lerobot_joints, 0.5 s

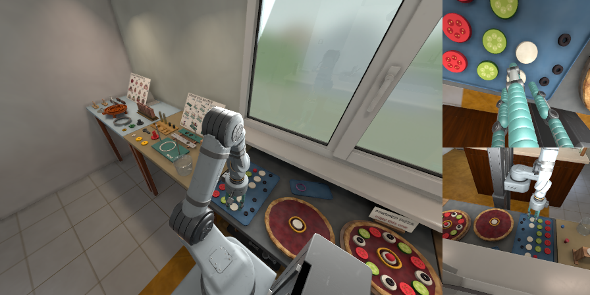R joints 8 78 25 137 -6 21 -63, 236 -278 32, 0 1 -100, -45 -89 0, 52. Torso joints 736. Base. Camera -5 104 761, 51 -59 -63, -76 -65 0
{"j1.pos": 7.6, "j2.pos": 77.7, "j3.pos": 25.3, "j4.pos": 136.6, "j5.pos": -5.7, "j6.pos": 21.4, "j7.pos": -63.3, "grip.pos": 40, "t1.pos": 735.5, "forward.pos": 0.0, "left.pos": 0.0, "turn_left.pos": 0.0}

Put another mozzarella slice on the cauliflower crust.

{"j1.pos": 4.4, "j2.pos": 81.4, "j3.pos": 28.5, "j4.pos": 134.7, "j5.pos": -4.7, "j6.pos": 19.8, "j7.pos": -64.1, "grip.pos": 33, "t1.pos": 735.0, "forward.pos": 0.0, "left.pos": 0.0, "turn_left.pos": 0.0}
